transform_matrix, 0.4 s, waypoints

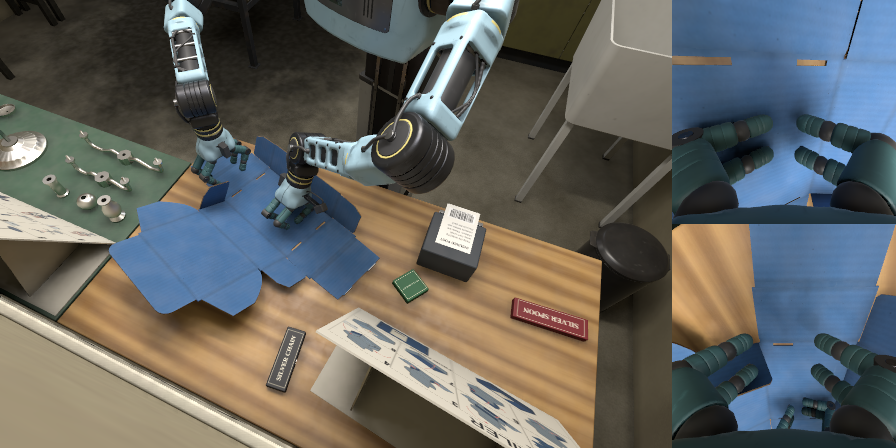R 403 -141 58, 1 7 -100, -100 1 -1, 57, tips 19 -37 119, 19 37 119, -19 37 119, -19 -36 119. L 382 46 2, 40 -3 -92, 92 3 40, 20, tips 19 18 109, 19 -17 108, -19 -18 109, -19 18 109. Base. Camera 662 478 776, -40 -37 -84, -69 73 0
right matrix: -0.011 -1.000 0.009 0.403 -0.998 0.011 0.067 -0.141 -0.067 -0.009 -0.998 0.058; gripper: 0.057; thumb: 0.019 -0.037 0.119; index: 0.019 0.037 0.119; middle: -0.019 0.037 0.119; ring: -0.019 -0.036 0.119
left matrix: -0.009 0.917 0.399 0.382 0.999 0.025 -0.035 0.046 -0.042 0.399 -0.916 0.002; gripper: 0.020; thumb: 0.019 0.018 0.109; index: 0.019 -0.017 0.108; middle: -0.019 -0.018 0.109; ring: -0.019 0.018 0.109
base: 0.000 0.000 0.000

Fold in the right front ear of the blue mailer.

right matrix: -0.012 -1.000 -0.001 0.316 -0.993 0.012 0.120 -0.186 -0.120 0.002 -0.993 0.079; thumb: 0.018 -0.036 0.118; index: 0.019 0.036 0.119
left matrix: -0.014 0.913 0.407 0.381 0.999 0.033 -0.041 0.047 -0.051 0.406 -0.912 -0.005; gripper: 0.039; index: 0.019 -0.042 0.117; middle: -0.019 -0.019 0.110; ring: -0.019 0.019 0.109
